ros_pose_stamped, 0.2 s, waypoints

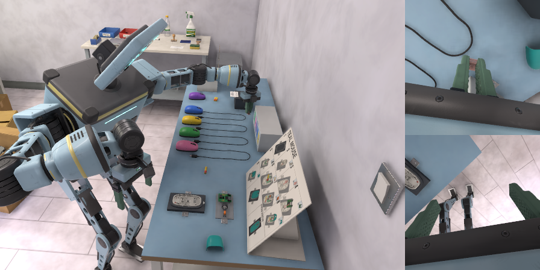R 464 -249 1051, 0 0 -100, 0 -100 0, 110. L 399 761 870, -1 1 -100, 58 82 0, 12. Base. Camera 970 -717 1699, -43 72 -54, 85 53 3
right_pose: {position: {x: 0.4640, y: -0.2492, z: 1.0515}, orientation: {x: -1.000, y: 0.000, z: 0.000, w: 0.000}}
right_gripper: {position: 0.1100}
left_pose: {position: {x: 0.3987, y: 0.7614, z: 0.8699}, orientation: {x: -0.302, y: -0.953, z: -0.002, w: 0.006}}
left_gripper: {position: 0.0115}
base: {forward: 0.0000, left: 0.0000, turn_left: 0.000}

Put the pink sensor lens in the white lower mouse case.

right_pose: {position: {x: 0.4636, y: -0.2489, z: 1.0518}, orientation: {x: -1.000, y: 0.000, z: 0.000, w: 0.000}}
left_pose: {position: {x: 0.3760, y: 0.7323, z: 0.8939}, orientation: {x: -0.327, y: -0.945, z: 0.002, w: 0.004}}
left_gripper: {position: 0.0099}
base: {forward: -0.0001, left: 0.0000, turn_left: 0.000}
